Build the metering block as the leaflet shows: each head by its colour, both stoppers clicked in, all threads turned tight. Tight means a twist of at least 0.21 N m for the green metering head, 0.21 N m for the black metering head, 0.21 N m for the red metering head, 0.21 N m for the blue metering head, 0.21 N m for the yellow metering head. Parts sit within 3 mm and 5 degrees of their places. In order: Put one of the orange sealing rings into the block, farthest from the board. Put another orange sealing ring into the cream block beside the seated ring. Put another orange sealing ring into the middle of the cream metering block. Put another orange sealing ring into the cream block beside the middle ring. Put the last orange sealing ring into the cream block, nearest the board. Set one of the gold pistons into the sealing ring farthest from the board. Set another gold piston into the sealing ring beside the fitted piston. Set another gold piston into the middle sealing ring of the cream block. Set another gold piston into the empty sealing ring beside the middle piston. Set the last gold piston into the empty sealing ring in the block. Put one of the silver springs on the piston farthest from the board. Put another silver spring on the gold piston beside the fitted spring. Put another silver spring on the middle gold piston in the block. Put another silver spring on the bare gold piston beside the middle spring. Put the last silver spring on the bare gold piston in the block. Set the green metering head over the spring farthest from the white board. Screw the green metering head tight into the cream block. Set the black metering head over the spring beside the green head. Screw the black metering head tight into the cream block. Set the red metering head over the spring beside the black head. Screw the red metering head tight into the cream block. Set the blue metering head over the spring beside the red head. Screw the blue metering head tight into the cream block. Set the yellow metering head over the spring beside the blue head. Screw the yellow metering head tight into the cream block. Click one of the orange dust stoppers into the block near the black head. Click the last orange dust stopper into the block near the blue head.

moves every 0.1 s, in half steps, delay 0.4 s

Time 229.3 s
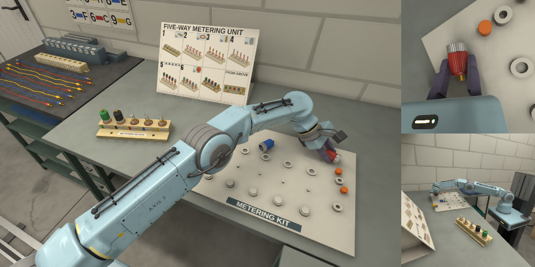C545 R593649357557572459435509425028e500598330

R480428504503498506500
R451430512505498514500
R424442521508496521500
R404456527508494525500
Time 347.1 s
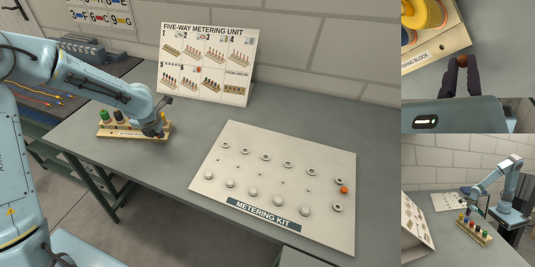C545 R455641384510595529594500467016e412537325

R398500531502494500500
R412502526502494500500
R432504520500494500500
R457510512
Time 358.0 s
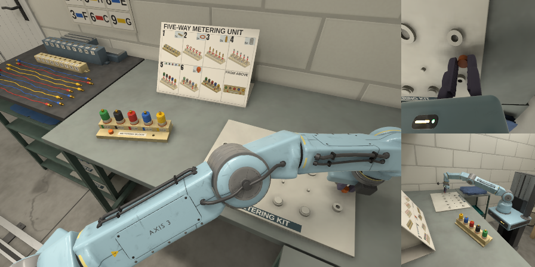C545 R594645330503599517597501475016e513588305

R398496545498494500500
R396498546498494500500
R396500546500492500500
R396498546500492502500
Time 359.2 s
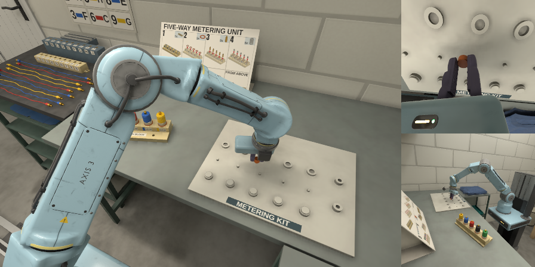C545 R535641355502598517599500489016e466549327

R396500548500492500500
R394500546500494500500
R396500546500494502500
R398500547500492502500
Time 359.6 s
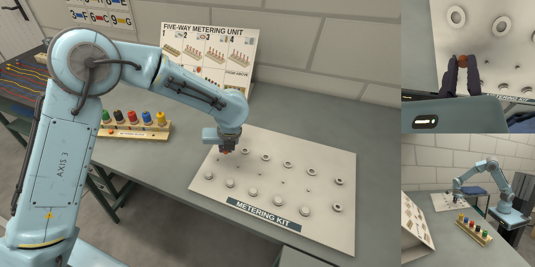C545 R512641365501598517600500495016e451543329

R398500547500492500500
R396500546500492500500
R400500545500492500500
R409502542500494500500
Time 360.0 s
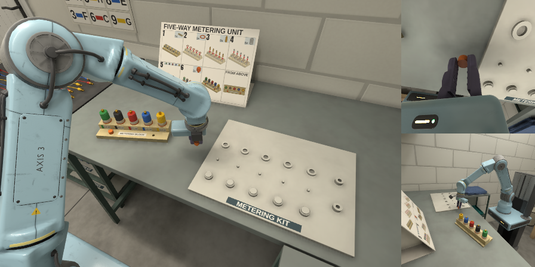C545 R489641375500598517600500500016e436540329

R421502535500494500500
R436504528500494502500
R459508518
R479512512
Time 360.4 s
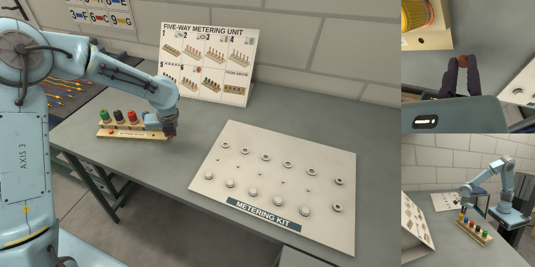C545 R466641385499599517600500506016e422540330

R490510505
R498508502
hold
hold
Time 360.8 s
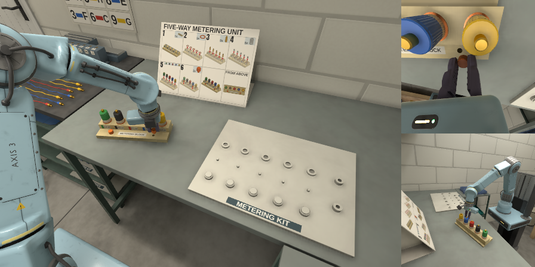C545 R453642391498599517600500510016e414541331

hold
R500504500
R498508502500500498500
R498512502
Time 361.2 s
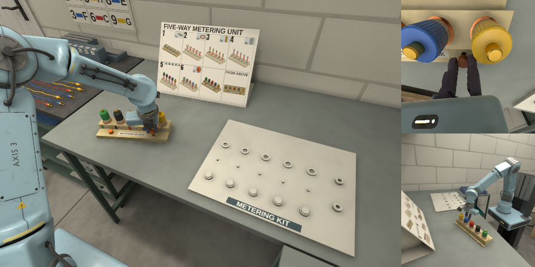C545 R451644392498599517600501510016e414542332

R500512502
R502510500
R500508500
R500510500
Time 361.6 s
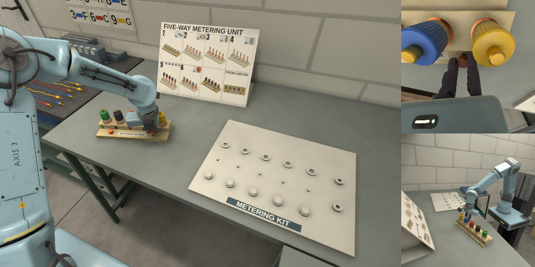C545 R451645392499599517600500510016e414543332

R500506500
hold
R500504500
hold
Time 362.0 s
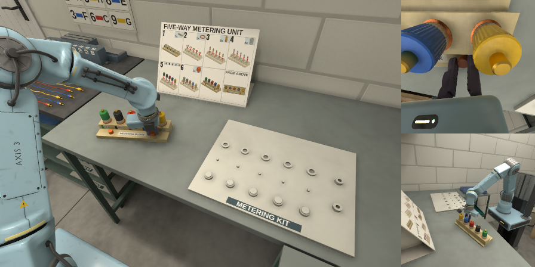C545 R451647392499599517600500510016e414544334

hold
R500510500
R500516500
R500522500
R500526500
R500524500
R500524500
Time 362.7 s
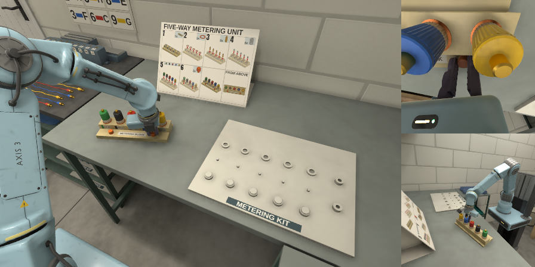C545 R451647392498598517600500510016e414544334

hold
R500522500
R500514500
R500506500
R500500500
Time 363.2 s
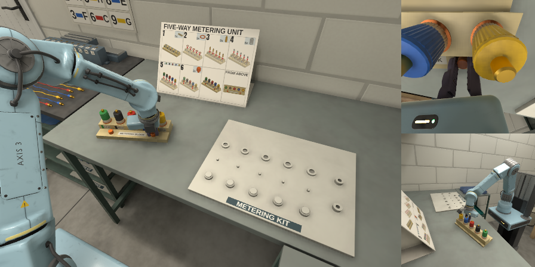C545 R451648392498598518600500510016e414544334

R500496500
hold
hold
hold
hold
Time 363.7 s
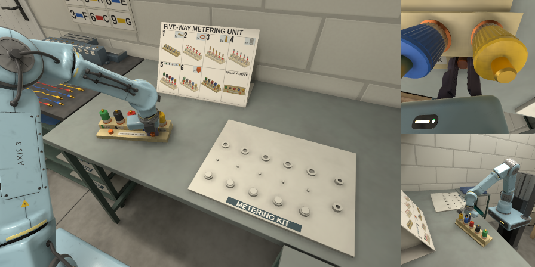C545 R451648392498599517600500510016e414544334

hold
R500496500500500500540
R500496500500500500540
R500496500498500500540
R500502500498500500540
R500502500500500500536
hold
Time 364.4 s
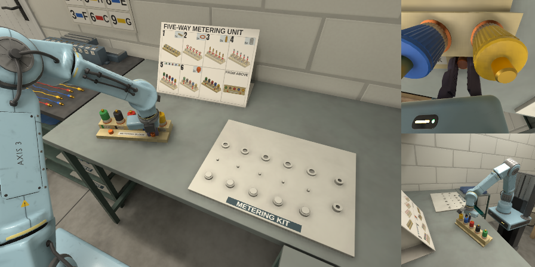C545 R451648392499599517600500510017e414544334

hold
hold
R500498500
R502496500
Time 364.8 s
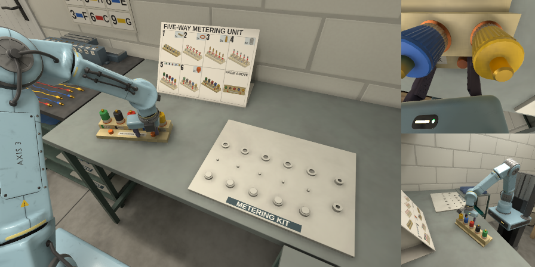C545 R451648392499599517600500510065e414544334

R508488497
R515476493
R521460490
R523446488
R521428484
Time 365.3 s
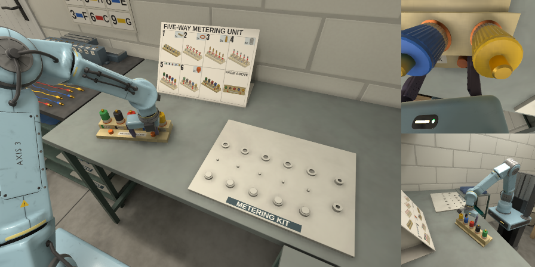C545 R451647392499599517600500510072e414544334

R518414476498500500500
R506414459494500501500
R488426439490500499500
R467452423486500497500
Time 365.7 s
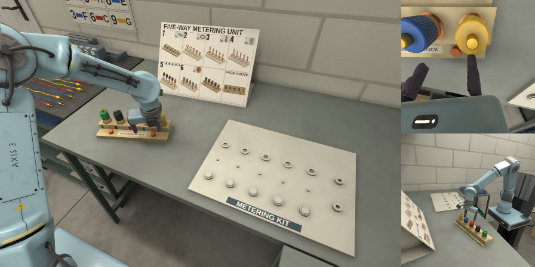C545 R455639391499599517600500510072e415540330

R454486418482500498500
R451508420482500500500
R458518430488500499500
R469516441492500501500
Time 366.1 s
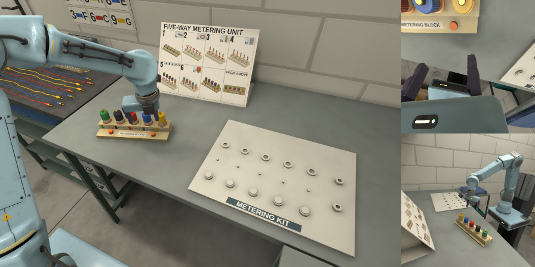C545 R456621382499599513600500510072e415531317

R480510454
R491506471498500500500
R495502488
hold
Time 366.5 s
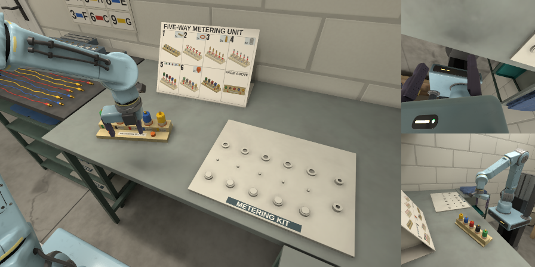C545 R447620365500600502599500510072e411525304

R500500500
hold
hold
hold
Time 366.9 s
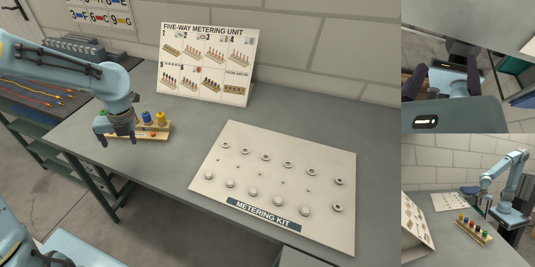C545 R444621358500600500599500510072e411523299

hold
hold
hold
hold
